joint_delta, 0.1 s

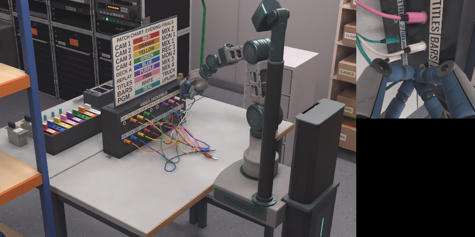R joints 60 -41 7 115 -13 20 35, 624 -234 1028, 64 0 -77, 54 -71 45, 5, tips 0 -15 155, 9 0 153, 0 8 153, -14 0 155. Torso joints 578. Base. Camera -864 1605 2016, 58 -69 -43, -77 -64 0

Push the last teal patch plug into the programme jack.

R510494503528489424494495t500518489i477500484m500477483r528500481 B500500500
